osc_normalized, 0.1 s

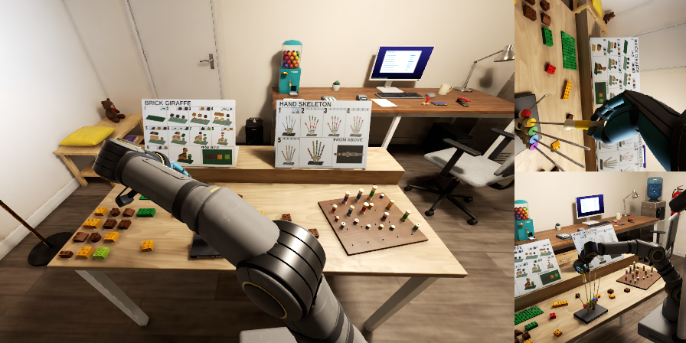R 448 312 1049, 15 -51 -85, 95 30 -2, 7, tips 13 29 104, 20 49 105, 5 48 105. Base. Camera 25 153 1415, 78 -6 -62, -7 -100 0

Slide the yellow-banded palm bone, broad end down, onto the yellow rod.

[-0.001, -0.013, -0.103, 0.000, 0.000, 0.000, 1.00, 0.000, 0.000, 0.000, 0.000, 0.000, 0.000, 0.000, 0.000, 0.000, 0.000, 0.000, 0.000]
